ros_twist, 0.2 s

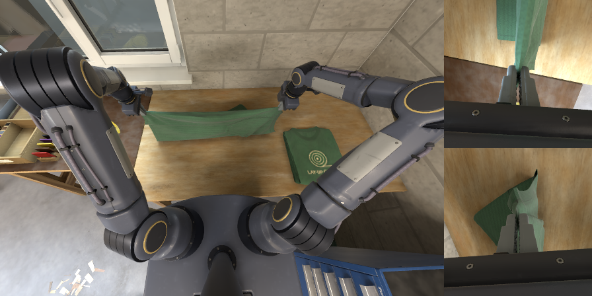R 559 -301 1017, 26 0 -96, -96 1 -26, 4. L 555 335 1017, 26 0 -97, -97 0 -26, 4. Base. Head -2 61. Camera 39 -3 1584, 48 -2 -88, -4 -100 0

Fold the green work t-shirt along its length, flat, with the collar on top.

right_twist: {linear: {x: 0.033, y: 0.001, z: 0.031}, angular: {x: -0.02, y: 0.03, z: -0.02}}
right_gripper: {position: 0.005}
left_twist: {linear: {x: 0.035, y: -0.003, z: 0.031}, angular: {x: 0.00, y: 0.00, z: 0.00}}
left_gripper: {position: 0.000}
cmd_vel: {linear: {x: 0.000, y: 0.000}, angular: {z: 0.00}}
head: {pan: 0.00, tilt: 0.00}
